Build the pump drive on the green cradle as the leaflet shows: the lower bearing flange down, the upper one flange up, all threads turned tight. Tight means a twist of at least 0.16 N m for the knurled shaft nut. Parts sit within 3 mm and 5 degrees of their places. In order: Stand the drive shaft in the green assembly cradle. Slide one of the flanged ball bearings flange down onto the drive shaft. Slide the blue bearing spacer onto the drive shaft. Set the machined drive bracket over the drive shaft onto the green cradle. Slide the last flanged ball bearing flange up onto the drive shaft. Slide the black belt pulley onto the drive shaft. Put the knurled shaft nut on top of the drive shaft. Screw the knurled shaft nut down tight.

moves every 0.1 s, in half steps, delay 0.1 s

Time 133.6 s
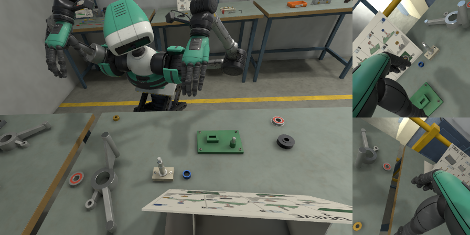C544 R404567392500600500469500405096t515488623i521606624m504606625r487607622l472604602e354562462 L504580373500600500532500595096t515512623i521394624m504394625r487393622l472396602e555596431

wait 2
Li501500500r500511501l500502501
Li502500500m501500500r500542494l502524507
Li502500500m502500500r502563467l506554496
Lr503550448l507560468
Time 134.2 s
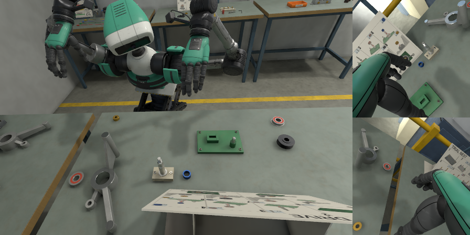C544 R404567392500600500469500405096t515488623i521606624m504606625r487607622l472604602e354562462 L504580373500600500532500595096t515512623i523395624m505394625r488439613l474424609e555596431

Ll504536454
Ll502510464
Ll500500487
Lr500499495l500500495
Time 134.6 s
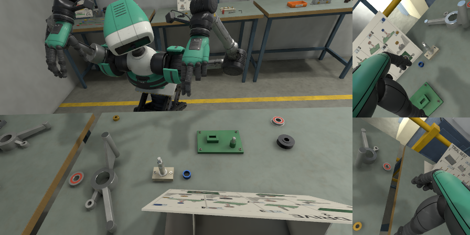C544 R404567392500600500469500405096t515488623i521606624m504606625r487607622l472604602e354562462 L504580373500600500532500595096t515512623i523394624m506394625r490461570l479461562e555596431

B501504503
Lr500500498 B503515511
Lr500500499 B505529522
R513500495 B506542533
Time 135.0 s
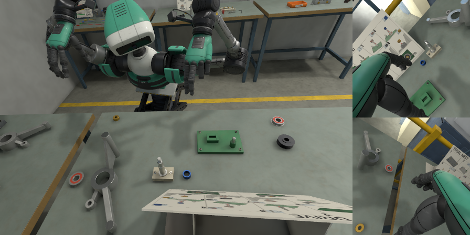C544 R411567388500600500472500404096t515488623i521606624m504606625r487607622l472604602e361562457 L512580373501600499529500596096t515512623i523394624m506394625r490460567l478461560e563596431

B507553541
B509560546
B509561548
B508559547
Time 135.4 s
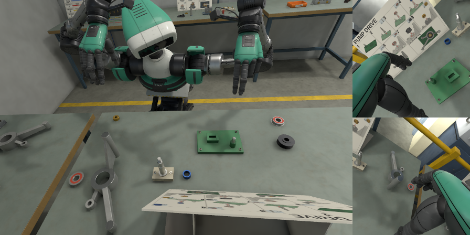C544 R450567374499600500484500401096t515488623i521606624m504606625r487607622l472604602e390562436 L552581371500600500517500599096t515512623i523394624m506394625r490460566l478461560e593596436

B507553542
B507544534
L494496504 B505531524
B503517513
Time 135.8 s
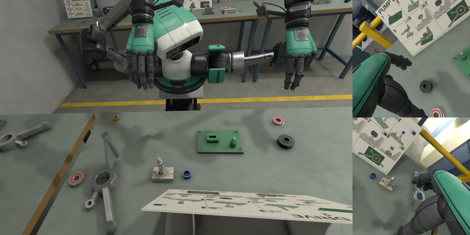C544 R482567367499600500494500400096t515488623i521606624m504606625r487607622l472604602e414562422 L583581374499600500507500600096t515512623i523394624m506394625r490460566l478461560e617596443

hold
hold
hold
hold
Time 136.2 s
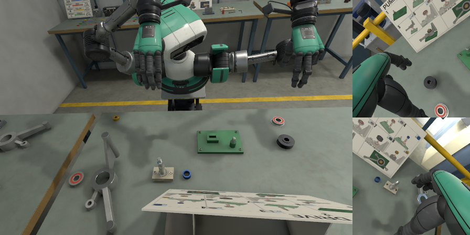C544 R482567366500600500495500400096t515488623i521606624m504606625r487607622l472604602e416562421 L583580375500600500506500600096t515512623i523394624m506394625r490460566l478461560e618596444

hold
hold
hold
hold
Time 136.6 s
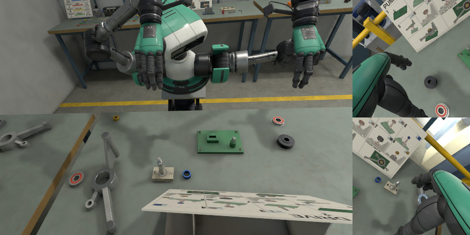C544 R483567366500600500495500400096t515488623i521606624m504606625r487607622l472604602e416562421 L584580375500600500506500600096t515512623i523394624m506394625r490460566l478461560e619596443

hold
hold
R494498515 L487502495500504500500t500496501i500507501m500504500
R483496530 L467506486500508500500t500491501i500512501m500509500
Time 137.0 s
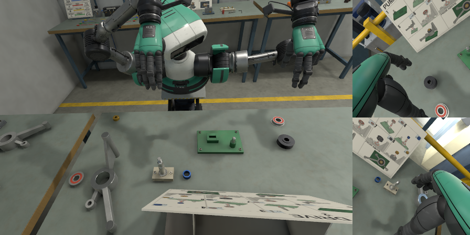C544 R482567367499600500495500400096t515488623i521606624m504606625r487607622l472604602e415562421 L583581374500600500507500600096t515511623i523397625m506395625r490460566l478461560e618596443

R468494554 L441514475500514500500t500489501i501514501m500512500
R459494572 L422518465500520500500t500487500i501512500m500512500
R452492586 L407522458500524500500t500488500i500511500m500512500
R451492590 L402524454498524499500t500488500i500511500m500512500
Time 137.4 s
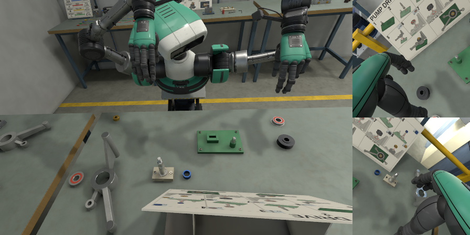C544 R475566380500600499495499400096t515488623i521606624m504606625r487607622l472604602e406563427 L569584368500600500520499598069t515496624i524414626m506410625r490460566l478461560e616593437

R454492589503500499500 L400526453497524501500t500487500i500511500m500512500
R456492583e457506540 L400526455499526502500t500488500i500510500m500512500
R466494564e466504533 L400524455499526502500t500491500i500505500m500505500
R477494544 L400524453500526500500t500498500i500503500m500505500
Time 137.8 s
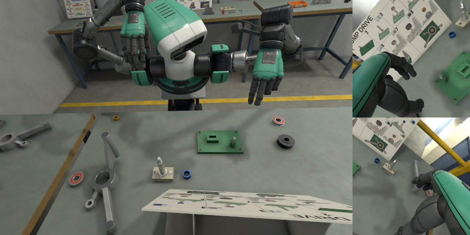C544 R466565397500600500495500400096t515488623i521606624m504606625r487607622l472604602e397564434 L548590358500600500538499593041t515481624i524426626m506424625r490460566l478461560e609590427

R489496521 L401524451500526500500t500498500m500503500
L400528453499526502500i500503500m500502500
L400526453497524501500t500493499i499504499m500503499r500500498l501499498
L400526453497524501500t500499500i500501500m500501500r499500500l501500500
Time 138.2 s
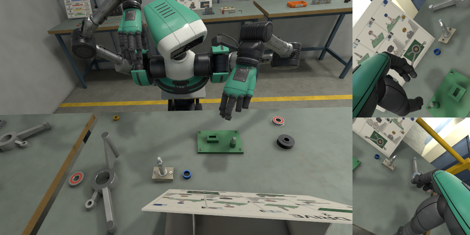C544 R464565399500600500495500400096t515488623i521606624m504606625r487607622l472604602e396564435 L527595349501600501554499584036t515479624i524429625m506427625r490460566l479461559e599587415

L400524453497526501500i500498500r500500501
L400524453499526502500r500500501l500500501e432496450
L400524453499526502500t500501500i500499500e423494450
L400526453497526501500e420500453
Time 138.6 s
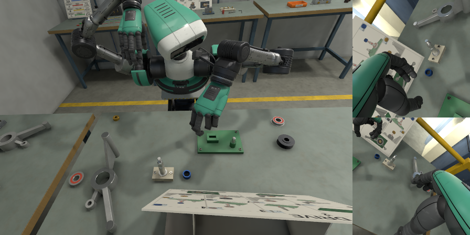C544 R464565399500600501495501400096t515488623i521606624m504606625r487607622l472604602e396564435 L507601339500600501568499573037t515479624i524428625m506428625r490460566l479461560e585586403

L402524454497526501500
L402526454498524499500
L404524455498524499500
L411522460497522501500
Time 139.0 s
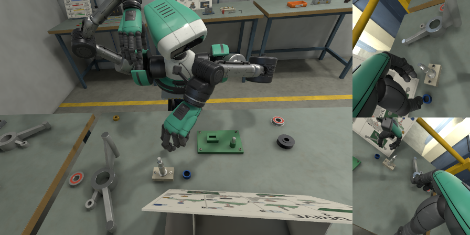C544 R464565399500600501495501400096t515488623i521606624m504606625r487607622l472604602e396564435 L486606330501600501580499559037t515479624i524428625m506428625r490460566l479461560e565588395

L433516469499516502500
L457510479499512502500
L481504490
hold
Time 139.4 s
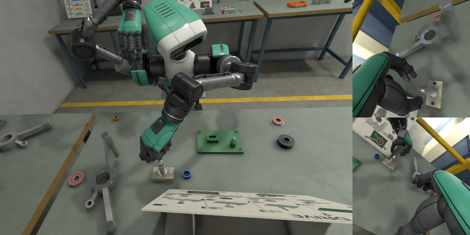C544 R464564399500600501495501400096t515488623i521606624m504606625r487607622l472604602e396564435 L476609325500600501586499552037t515479624i524428625m506428625r490460566l479461560e552590392

hold
hold
hold
hold
L500508500
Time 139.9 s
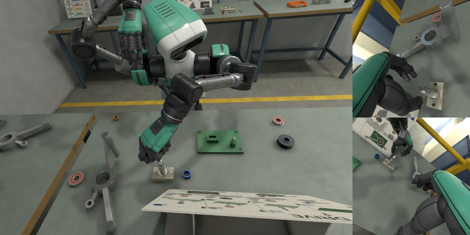C544 R464565399500600501495501400096t515488623i521606624m504606625r487607622l472604602e396564435 L476609325500600500586500552037t515479624i524428625m506428625r490460566l479461560e552590392

L498518499
L498532499498500499500e512508497
L498544499e519512497
L502552501
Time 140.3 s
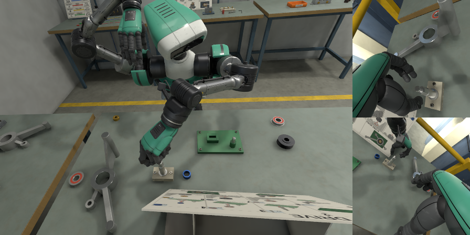C544 R464565399500600501495501400096t515488623i521606624m504606625r487607622l472604602e396564435 L476615325500600500586500552037t515479624i524428625m506428625r490460566l479461560e554592392

L502554501
L500550500
L500544500t500497500i500503500m501503500
L500532500t500492500i500508500m501508500
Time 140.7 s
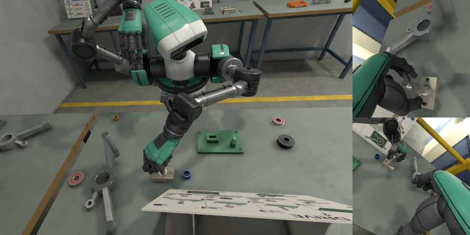C544 R464564399500600501495501400096t515488623i521606624m504606625r487607622l472604602e396564435 L476626325500600500586500552035t515478624i524428625m506428625r490460566l479461560e558597391

L500520500t500488500i500512500m500512500
Lt500489500i500512500m500512500
Lt500494500i500506500m500506500
Lt500503500i500502500m500506500
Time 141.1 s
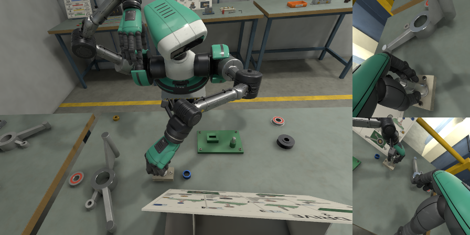C544 R464564399500600501495501400096t515488623i521606624m504606625r487607622l472604602e396564435 L476628325500600500586500552014t515469625i524440626m507440626r490460566l479461560e558598390

Lt500497499i499503499m500502499
Lt501491497i499505498m500503498r500500498l500500498
Lt501489497r500500497
Lt501491498r500500497l501500497
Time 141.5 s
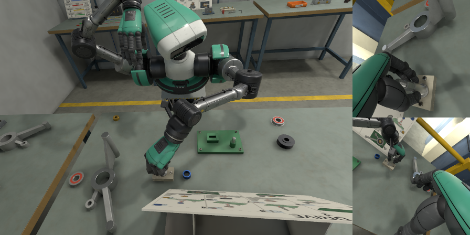C544 R464565399500600501495501400096t515488623i521606624m504606625r487607622l472604602e396564435 L476628325500600500586500552013t515469624i524440626m507441625r490460564l479461558e558598390

Lm499504498r500500497
Lr500500497l501499498
Lr500500497l501500498
Lt501491498i499505499r500500497l500500498
Ll500500498
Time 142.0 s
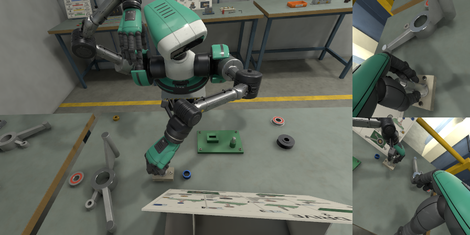C544 R464564399500600501495501400096t515488623i521606624m504606625r487607622l472604602e396564435 L476628325500600500586500552013t515468624i524440626m506441625r490460561l479460555e558598390

L501492503t501491497i499506498r500499497l500500498
L501484503l500499498
L500470500l500499498
L499462502t501490497r499499499
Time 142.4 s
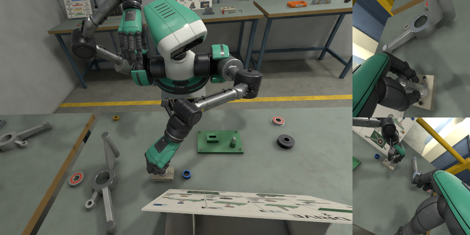C544 R464565399500600501495501400096t515488623i521606624m504606625r487607622l472604602e396564435 L476627325500600500586500552012t515468624i524440626m506441625r490459558l479460552e558597391

L499462502l500499499
L499472502t501489497i499507498m500504498r500499499
L499486502r500499499
Lr500498499
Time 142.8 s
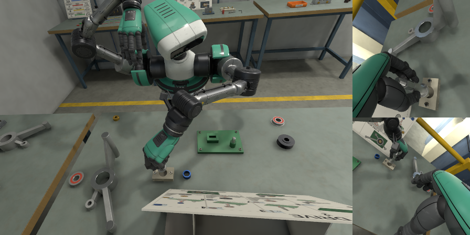C544 R464564399500600501495501400096t515488623i521606624m504606625r487607622l472604602e396564435 L476620325500600500586500552012t515468624i524440626m506441625r490458557l478459551e556595391

hold
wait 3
L502496501
hold
hold
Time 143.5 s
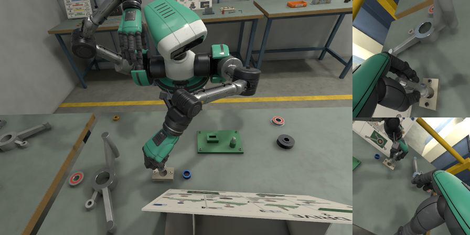C544 R464565399500600501495501400096t515488623i521606624m504606625r487607622l472604602e396564435 L476620325500600500586500552012t515468624i524441626m506441625r490457556l478458551e556595391

hold
L511496509500504500500
L526494522500510500500e536494507
L548492536500516500500
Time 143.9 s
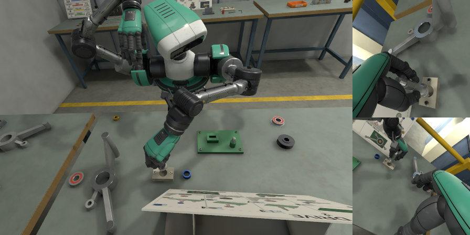C544 R464565399500600501495501400096t515488623i521606624m504606625r487607622l472604602e396564435 L478620327500600500587500549012t515468624i524441626m506441625r490457556l478458551e560595391

L564490549499524502500
L578490557501528503500
L583492561502530501500
L585494562502532501500
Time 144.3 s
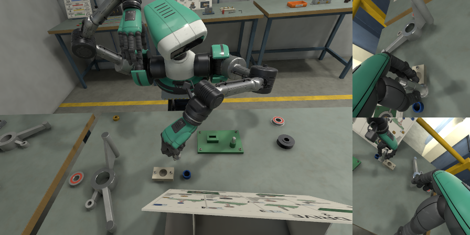C544 R464565399500600501495501400096t515488623i521606624m504606625r487607622l472604602e396564435 L493618337499600499594501533012t515468624i524441626m506441625r490457556l478458551e577597395

L582492563502532501500
L582492563504532502500e568514535
L582494563504532502500
L581500560502530501500
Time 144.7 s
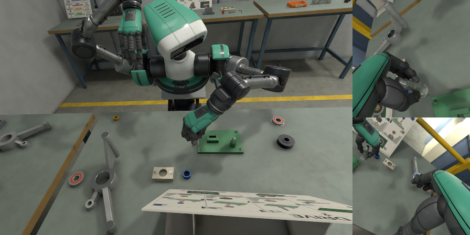C544 R464564399500600501495501400096t515488623i521606624m504606625r487607622l472604602e396564435 L510617350498600500599502511012t515468624i524441626m506441625r490457556l478458551e591601403

L574504555503528499500
L556506541503522499500i498508497m500503499
L537506526502516501500
L518504514
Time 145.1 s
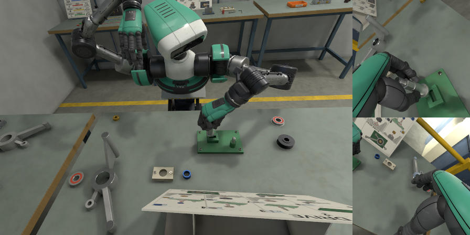C544 R464565399500600501495501400096t515488623i521606624m504606625r487607622l472604602e396564435 L522619359497600500600503495012t515468624i524441626m506441625r490457556l478458551e600605409

hold
hold
hold
L500500500501500498500
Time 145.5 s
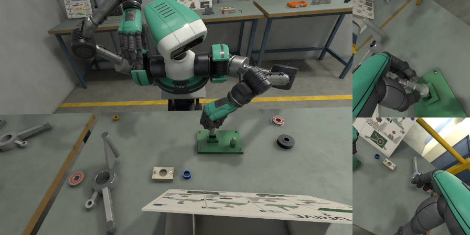C544 R464565399500600501495501400096t515488623i521606624m504606625r487607622l472604602e396564435 L522619359497600501600503494012t515468624i524441626m506441625r490457556l478458551e600605409

L502502501
L502506501498500499500
L502508501
L502512501
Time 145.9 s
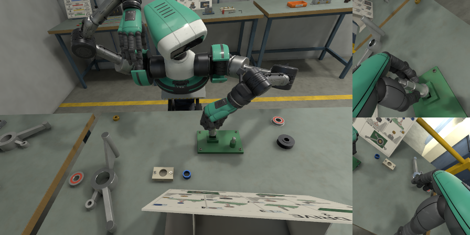C544 R464565399500600501495501400096t515488623i521606624m504606625r487607622l472604602e396564435 L523621359498600500600502494012t515468624i524441625m506441625r490457556l478458551e601606410

L502514501498498499500
L501514503
L499514502
L500514500
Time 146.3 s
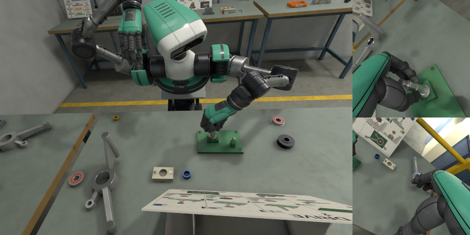C544 R464564399500600501495501400096t515488623i521606624m504606625r487607622l472604602e396564435 L523624359498600499600502495012t514468624i524441625m506441625r490457556l478458551e602607411

L500510500
L500504500t503489497m500504499
hold
hold
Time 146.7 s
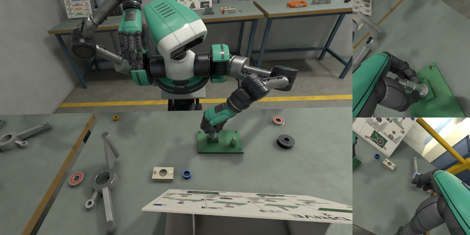C544 R464564399500600501495501400096t515488623i521606624m504606625r487607622l472604602e396564435 L523625359498600499600502495013t514468624i524440625m506441625r490457556l478458551e602608411

Lt502492498i498506498m500503499
Lt501497499i499502499m500501499
L500496500t500501500i500499500m500499500
L500492500t500501500m500498500e501488503
L499476502t500502500i500498500m500498500e498486499
L499456502t500502500i500498500m500498500e492482494
L500438500t500505500i500493500m500493500r500501501l500501501e485476489
